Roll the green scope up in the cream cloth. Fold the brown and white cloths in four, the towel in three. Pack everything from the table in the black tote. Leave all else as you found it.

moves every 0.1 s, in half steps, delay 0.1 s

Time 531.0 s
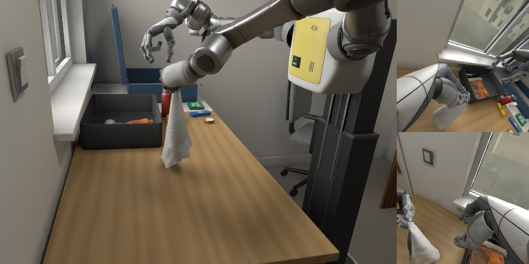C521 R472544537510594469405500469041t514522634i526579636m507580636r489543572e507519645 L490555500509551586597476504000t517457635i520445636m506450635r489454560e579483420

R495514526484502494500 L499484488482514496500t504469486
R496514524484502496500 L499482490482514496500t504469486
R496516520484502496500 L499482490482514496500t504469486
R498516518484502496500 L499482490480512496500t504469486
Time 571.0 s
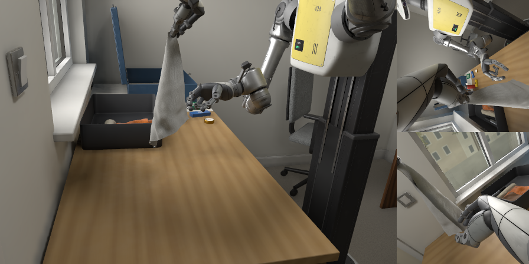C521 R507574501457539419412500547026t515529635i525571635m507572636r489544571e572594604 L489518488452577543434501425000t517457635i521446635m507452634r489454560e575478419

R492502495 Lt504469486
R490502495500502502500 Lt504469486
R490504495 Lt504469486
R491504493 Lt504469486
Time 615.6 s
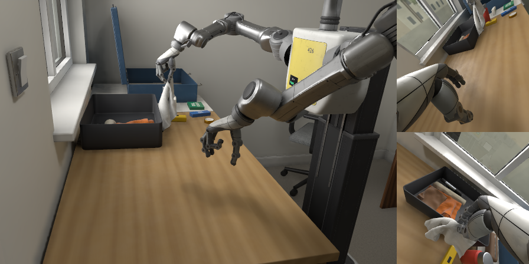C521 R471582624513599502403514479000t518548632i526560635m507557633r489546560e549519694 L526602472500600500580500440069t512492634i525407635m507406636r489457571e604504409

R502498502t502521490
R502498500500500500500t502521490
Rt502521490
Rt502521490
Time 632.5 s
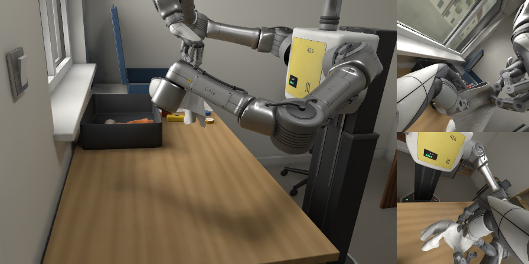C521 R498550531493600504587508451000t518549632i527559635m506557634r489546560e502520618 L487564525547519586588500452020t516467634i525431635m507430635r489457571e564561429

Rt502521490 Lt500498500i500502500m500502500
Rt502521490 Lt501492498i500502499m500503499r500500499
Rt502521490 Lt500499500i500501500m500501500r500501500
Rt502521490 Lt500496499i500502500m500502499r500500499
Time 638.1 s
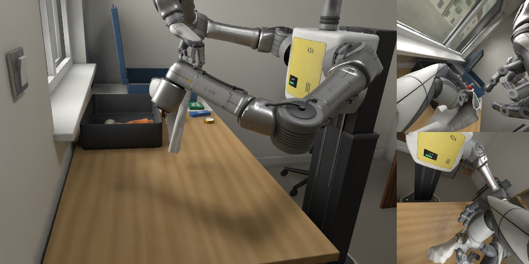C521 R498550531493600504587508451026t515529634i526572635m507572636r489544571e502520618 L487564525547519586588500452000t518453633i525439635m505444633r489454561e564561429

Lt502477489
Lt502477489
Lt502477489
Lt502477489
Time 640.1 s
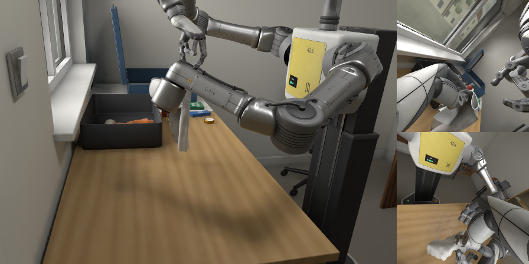C521 R499543534492600504587509451036t514525634i526576635m507577636r489544571e502516620 L487564525547519586588500452000t518453633i525439635m505444633r489454561e564561429

R506462517 Lt502477489
Lt502477489
R504494504 Lt502477489
Lt502477489
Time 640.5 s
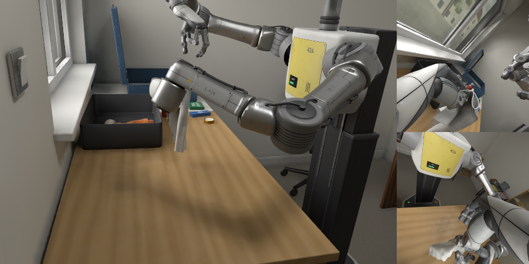C521 R500536537492600504587508451037t514524634i526577635m507577636r489544571e503513622 L487564525547519586588500452000t518453633i525439635m505444633r489454561e564561429

Lt502477489
Lt502477489
Lt502478490i497514495
R503498510500502500500 L506494501494498501500t501485493i498511496m501506497r500501502
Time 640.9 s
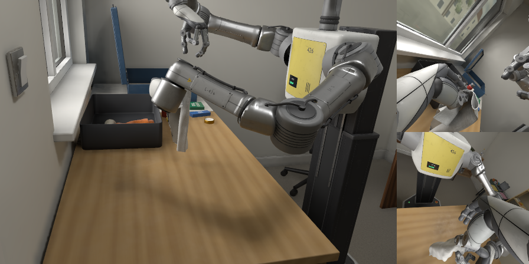C521 R500536537493600504587508451037t514524634i526577635m507577636r489544571e503513622 L487564525547519586588500452000t518453633i525439635m505444633r489454561e564561429

R502500520500506500500 L510492501486494503500t500497499i500505499m502500500r500501506
R501500532500510500500e505498533 L516488502480492504500t499504501i500501500m502497502r500503510
R502498538500510500500t500499500 L518484502474492503500t499505502m501496502
R502498542500512500500 L518484504471490505500t499505501
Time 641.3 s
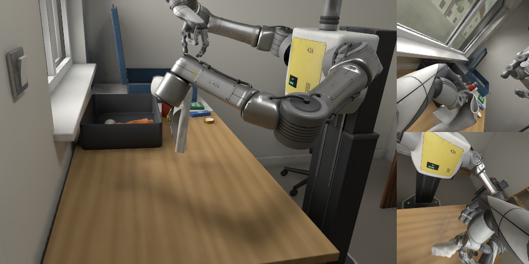C521 R500536541493600505584508447037t514524634i526577635m507577636r489544571e504512628 L489563524543529586590496456000t517456634i526440636m507442635r489456569e566551425

R502500542500512500500i500501500m500501500 L516484504469490505500
R502500544500512500500 L518486502469490505500t500500499
R502498542500512500500t500499500i500501500 L518484502469490505500t501497500i500502500m500503500
R502498542500512500500 L518484502469490505500t501495500i500505500m500506500
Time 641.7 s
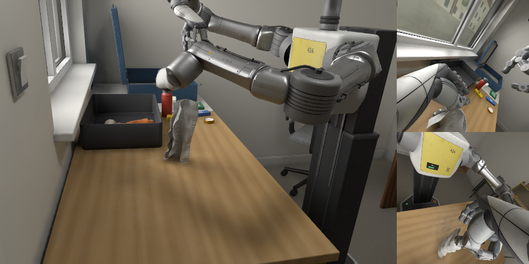C521 R500536549493600505580508441038t514524634i526578635m507578636r489544571e506513636 L491561524537546581592491463004t517460634i525440635m507440636r489457571e568539422

R502500542500512500500t500499500i500501500m500501500 L520484502469490505500e504418500
R502500544500512500500 L520486502469488505500t501497500i500505500e506422503
R502500542500512500500t500499500i500501500m500501500 L518486504469488505500t501489496i499506498m499506497r500500499e503432506
R500498542500512500500 L518484504469490505500t502480492i497510496m499509495r500500497e499440512
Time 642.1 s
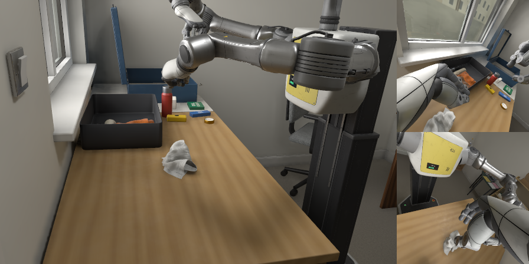C521 R500536557494600505575508434040t514523634i526579635m507579636r489544571e509513645 L494559524529563572595487473000t517456635i526444636m507445636r489457571e570522420

R500500542500512500500t500499500i500501500m500501500 L518486504469490505500t502481493r500500497e497448514
R502500542500512500500t500499500 L520486504469490505500t501488496i498506497m499504498r500500497e494456516
R502500542500512500500t500499500 L520486504469490505500t500499499i500502499m499499500r500500497e492460517
R502498542502512500500t500499500 L518486504471490505500i500502499r500500497e490462519
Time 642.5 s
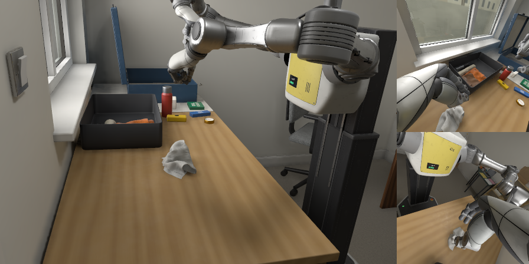C521 R500537566494600506569508428042t514522634i526580635m507580636r489544571e513513654 L497557524522578558598486483000t518453634i525445636m507447634r489457568e571510423

R502498542502512500500t500499500i500501500m499501500 L518486504471490505500r500499498
R502500540500512500500t500499500 L518488504469490505500m500501500
R502500540500512500500t500499500m500501500 L518488506470490503500r500499500
R502500540500514500500t500499500 L518488506470490503500
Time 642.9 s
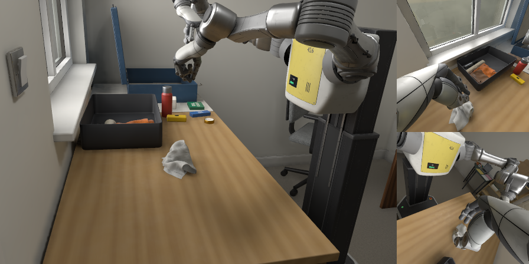C521 R499537575494600507562509422044t514521634i526581635m507581636r489544571e518513663 L500555524515590542599487493000t518455634i526444636m506446635r489456565e569502426

R502498540500512500500t500499500i500501500m500501499e527496535 L518488504469490505500
R502498540500512500500t500499500e529490533 L520488504469490505500
R502500542502512500500t500499500i500501500m500501500e529494533 L518488502469490505500
R502500540502512500500t500499500m500501500 L518488504469490505500t501497499
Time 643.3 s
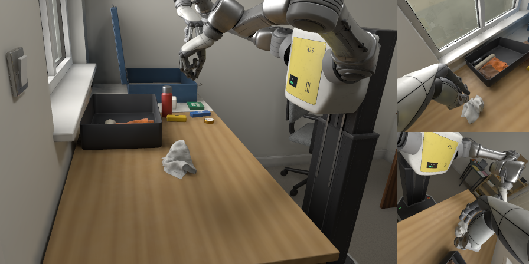C521 R499537583495600507555508417046t514520634i526582635m507582635r489544571e524512671 L503553524510597523599489504000t518455634i526444635m506447635r489456565e565494433

R502500540500512500500t500499500i500501500m500501500 L518488504469490505500
R502498540500512500500t500499500 L518490504469490505500
R502498540500512500500t500499500m500501500 L518490504470490503500
R503498534500510500500 L516492504474490503500
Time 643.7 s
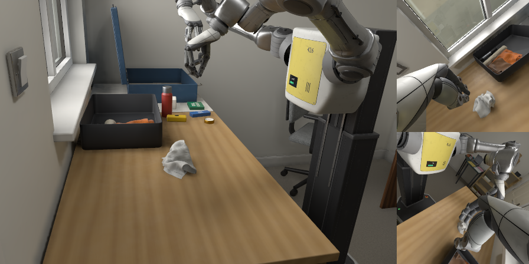C521 R499537593496600508546509412048t513519634i526583635m507583635r489544571e532511680 L506551524505600499599495514000t518455634i526444636m506447635r489456565e560484445

R501498526500510500500 L514492501478492504500
R502500518 L512494499484494502500
R503500512502504500500 L508496499488496501500
R503498506
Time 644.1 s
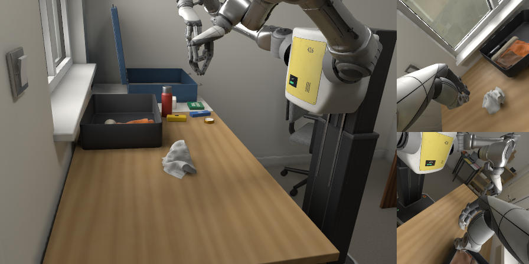C521 R499537599497600507541508409049t513518634i526583635m507583635r489544571e536511683 L508550524503599486598500520000t518455634i526444636m506447635r489456565e558480451

hold
hold
Lt500496499i499503499
hold
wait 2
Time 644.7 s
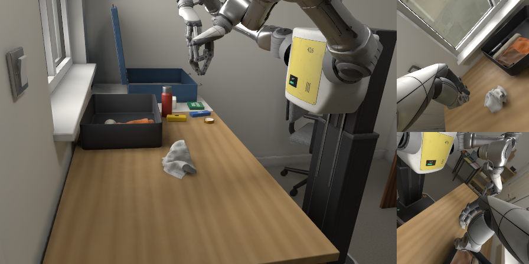C521 R499537600497600508540509409049t513518634i526583635m507583635r489544571e536511683 L509550524503599483598500520000t518455634i526444636m506447635r489456565e558479453

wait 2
R502498496 L504498496
R505498494
R505498494 L502498496
hold
Lt501497499
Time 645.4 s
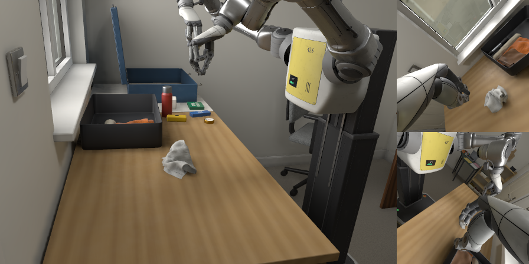C521 R499537599497600508540509409049t513518634i526583635m507583635r489544571e536511683 L509550524503599483598500520000t518455634i526444636m506447635r489456565e558479453

hold
R503502494 L505500494502500500500i500502499r500500501e504500496
R501512486500502500500 L505500486506500503500t500500499i500499500m501498500r500500503
R499522474 L507502475512498503500t499503500i500497500m501495500r500501505
R497530466500502500500 L505504466518498504500t499506501i500495500m500492500r500501505
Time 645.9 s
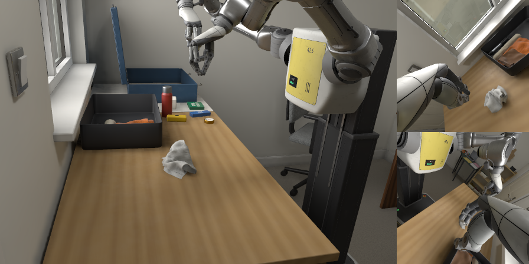C521 R499539598497600508540509409049t513518634i526583635m507583635r489544571e535511683 L509550523503599485598500520000t518455634i526444636m506446635r489456566e559479451

R496536461t500499500i500501500 L504506462520498504500t499504501i500497500m500495501
R496542457498502500500 L506506460522496504500t499505501i500495500m500495501
R496544457m500501500e476516481 L506506460521496506500m500497500
R496542457500504502500e476514479 L506508460521496506500t499504500i500495500m500496500
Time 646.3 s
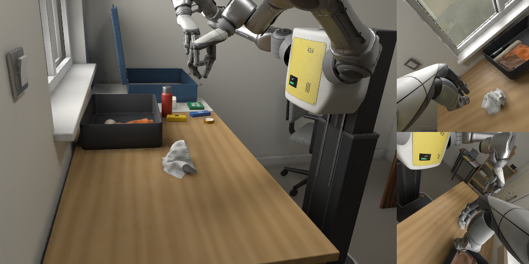C521 R497546591497600508539509408050t513518634i526584635m507583635r489544571e531515680 L509551516500600498598500522005t517460634i526439635m507439636r489457571e565485439

R496540457t500499500i500501500m500501500 L506510460522498504500t500502500i500498500m500498500
R498542458498502502500 L506510460522498504500t499504500i500496500m500496500
R496542457498502500500t500499500i500501500m500501500 L504508462521496506500t500502500i500498500m500498500
R496542457498502500500 L504510462521496506500t499504500i500496500m500496500
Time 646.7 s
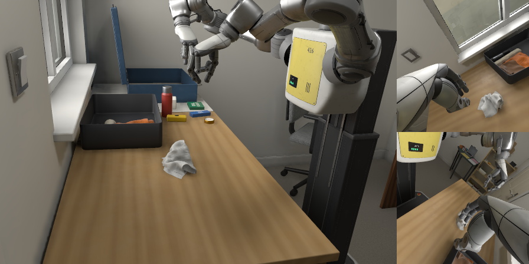C521 R496555582497600508537509408051t513517634i526584635m507585635r489544571e526518675 L510553509497599513597500524013t516464635i526435635m507435635r489457571e574492427

R496542457t500499500i500501500m500501500 L504510464521498506500t500502500i500499500m500498500
R498542460498502502500 L504510464521498506500t499504500i500496500m500496500
R498542458t500499500i500501500m500501500 L504510464523496506500t500502500i500498500m500498500
R498542458498502500500 L504512464524496504500t499504500i500495500m500496500e554528465
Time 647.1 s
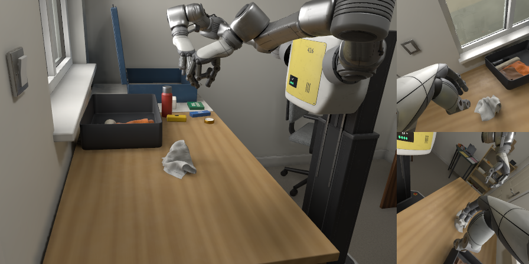C521 R495565573497600507536508407053t513516634i526585635m507586635r489544571e521524670 L510555502492596528597501526021t515468635i526431635m507431635r489457571e585499418

R496542457 L503512466522496504500i500497500
R496542459498502500500 L503514466521496506500
R496540457 L503514468521496506500
R496538455498502502500 L503514468521496506500
